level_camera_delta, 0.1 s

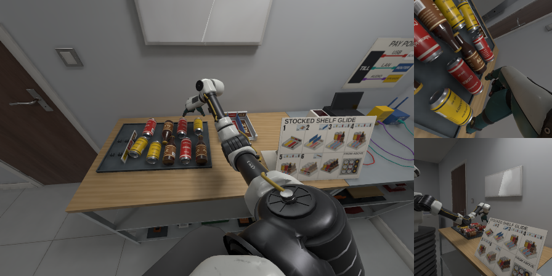R -70 472 666, -3 93 36, -100 0 -8, 72, tips 15 -12 123, 15 105 124, 6 43 74, -10 40 66, -22 39 59. Base. Head -40 43. Camera 602, 1 70 71, 100 -2 0

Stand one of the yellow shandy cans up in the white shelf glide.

R499499498500500500499t500500500i500500500m500500500r500500500l500500500 B519475494 E501500
